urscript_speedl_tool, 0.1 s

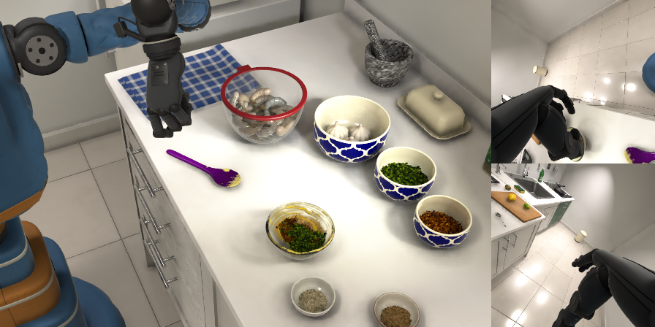R -467 635 617, 0 100 0, 44 0 -90, 96, tips 17 -13 122, 29 106 124, 6 107 125, -18 107 121. L -122 721 876, 36 91 22, 17 -29 94, 16, tips 17 -24 108, 26 -69 109, 6 -44 75, -13 -40 67. Camera 1003, 0 69 73, 100 0 0

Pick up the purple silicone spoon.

speedl(in_tool([0.000, 0.000, 0.000, 0.00, 0.00, 0.00]), a=5) # right
rq_move(0) # right
set_thumb([0.000, 0.000, 0.000]) # right
set_index([0.000, 0.000, 0.000]) # right
set_middle([0.000, 0.000, 0.000]) # right
set_ring([0.000, 0.000, 0.000]) # right
speedl(in_tool([0.009, 0.064, 0.031, -0.27, -0.11, 0.38]), a=5) # left
rq_move(213) # left
set_thumb([0.000, 0.000, 0.000]) # left
set_index([0.000, 0.000, 0.000]) # left
set_middle([0.000, 0.000, 0.000]) # left
set_ring([0.000, 0.000, 0.000]) # left
